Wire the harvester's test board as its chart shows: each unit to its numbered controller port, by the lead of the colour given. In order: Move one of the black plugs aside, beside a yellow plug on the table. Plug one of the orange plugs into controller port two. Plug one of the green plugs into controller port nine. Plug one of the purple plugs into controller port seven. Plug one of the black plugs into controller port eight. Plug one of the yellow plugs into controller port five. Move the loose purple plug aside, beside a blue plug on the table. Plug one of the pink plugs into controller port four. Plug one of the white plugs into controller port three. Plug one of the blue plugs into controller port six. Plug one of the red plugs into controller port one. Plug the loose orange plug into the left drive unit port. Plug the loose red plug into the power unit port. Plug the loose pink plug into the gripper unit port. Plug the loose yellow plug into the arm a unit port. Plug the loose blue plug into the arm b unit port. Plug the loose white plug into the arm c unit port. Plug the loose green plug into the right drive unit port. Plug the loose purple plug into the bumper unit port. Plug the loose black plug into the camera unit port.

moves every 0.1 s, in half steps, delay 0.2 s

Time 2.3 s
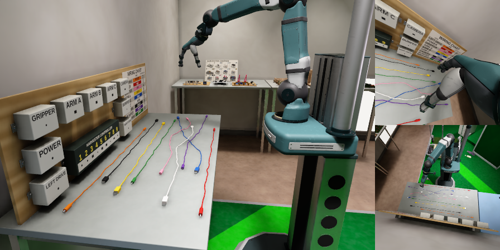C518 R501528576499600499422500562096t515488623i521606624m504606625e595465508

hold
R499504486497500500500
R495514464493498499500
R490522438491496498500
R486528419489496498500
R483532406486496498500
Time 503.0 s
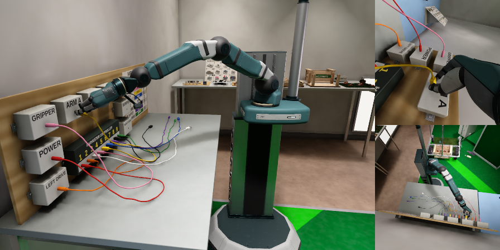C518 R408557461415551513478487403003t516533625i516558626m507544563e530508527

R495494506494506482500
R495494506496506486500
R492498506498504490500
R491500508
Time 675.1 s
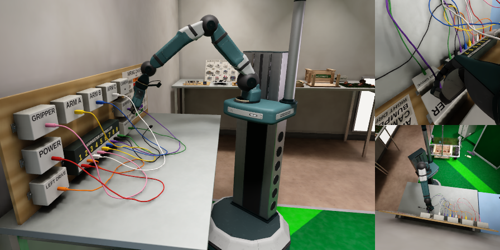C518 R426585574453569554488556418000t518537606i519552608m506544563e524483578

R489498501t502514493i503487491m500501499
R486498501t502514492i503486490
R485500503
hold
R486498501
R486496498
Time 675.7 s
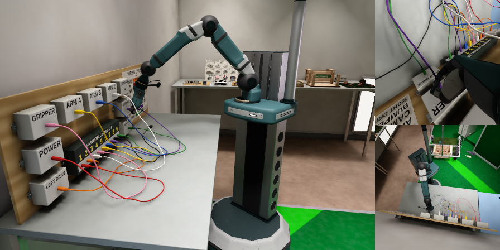C518 R426585574453569554489556418000t518537605i519552608m506545562e524483578

hold
R486496501
hold
hold
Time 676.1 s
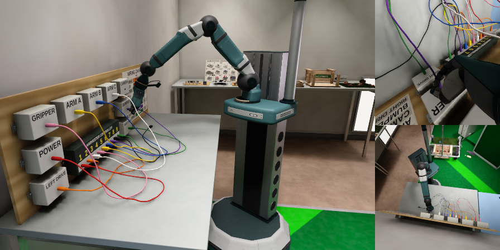C518 R425585574453569554489556418000t518537605i519552608m506545562e523483578

R483496501
R483496501499502502500
R482496503
R480496504
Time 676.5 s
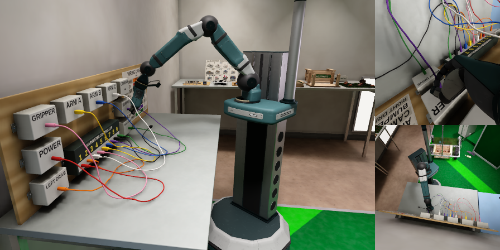C518 R425585574453570554488556418000t518537605i520552607m506545562e523483578

R483496501
R486496498
R484496500
hold
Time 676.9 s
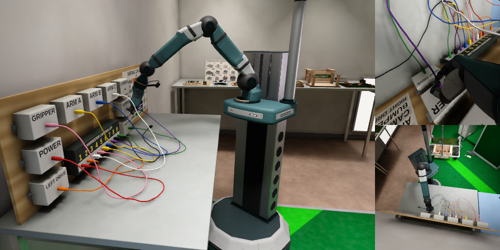C518 R424585574453570555488556418000t518537605i520552607m506545562e523484578

hold
R482494503
hold
hold
R492498501
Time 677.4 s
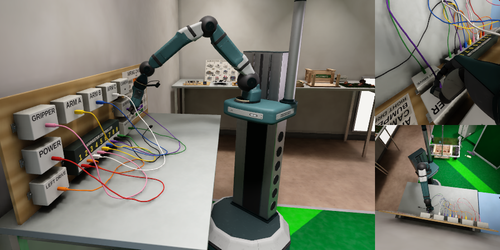C518 R424585574453570555488556418000t518537605i520552607m506545562e523484578

R502502501
R504502501
R506500500
R504500498
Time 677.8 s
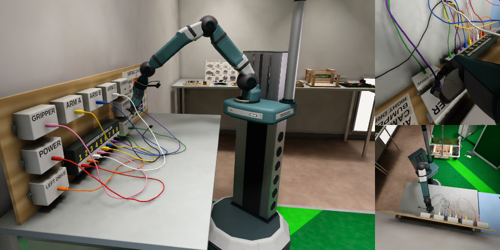C518 R425585574453569554487556418000t518537605i519552608m506545562e523483578

hold
hold
R500500500t502514493i503487491
R499502502t501509495i501492494m500499503
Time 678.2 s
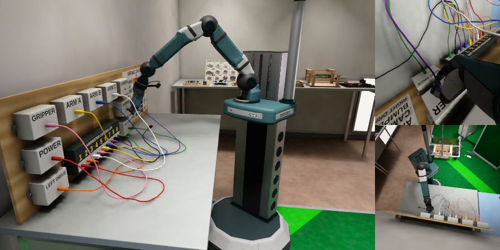C518 R425585574453569554487556418000t518537605i519552608m506545562e523483578

Rt501500500i500504498m500500505
R500500500t500493502i498511500m500498511
R505496497t499491502i494513500m500499509
R511488491500498500500t499490503i496510501m500499507
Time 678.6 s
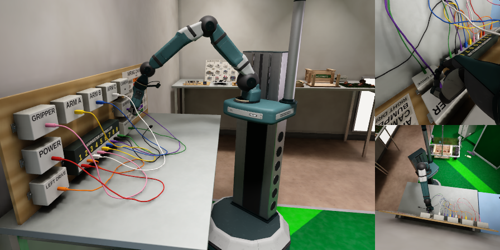C518 R425586575453569555487556418000t518537605i522555607m506545566e523483578

R522478484499496502500t499496500i498504500
R537470479499496502500t499495499i499505500
R561466479498498506500t500496499
R584466483495500509500
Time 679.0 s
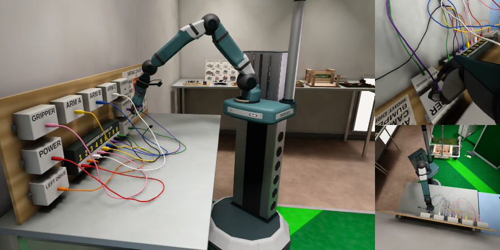C518 R428582572451569554488556418011t517528607i517566608m506543574e526481578

R600472489494502510500t500498500
R607480495491506511500i500501500
R605486507490508512500
R601488521490512512500
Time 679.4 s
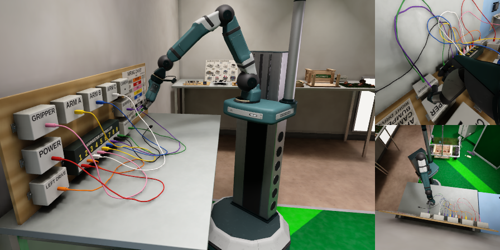C518 R446576569447568551484551416017t517524607i517569608m506543575e542472579

R583490548490520512500
R558492574490528512500
R529494594492532512500
R512496605494534510500
